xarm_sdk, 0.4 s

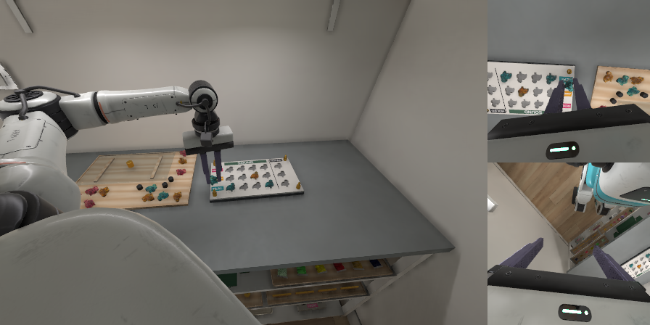R 293 -231 383, 0 0 -100, 0 100 0, 128. L 377 418 77, -1 0 -100, -87 48 1, 23. Base. Head 43 39. Camera 133 59 484, 57 53 -63, 68 -73 0
right.set_servo_cartesian([292.5, -231.3, 383.2, -180.0, 0.1, 179.9])
right.set_gripper_position(850)
left.set_servo_cartesian([376.8, 418.3, 77.0, 179.5, -0.4, -119.0])
left.set_gripper_position(153)
base.move(0.0, 0.0, 0.0)
head.move(43.0, 39.0)

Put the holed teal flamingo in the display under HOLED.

right.set_servo_cartesian([292.5, -231.4, 383.1, -180.0, 0.1, 179.9])
left.set_servo_cartesian([468.4, 341.3, 77.7, 180.1, -0.2, -144.3])
left.set_gripper_position(0)
base.move(-0.1, 0.0, 0.0)
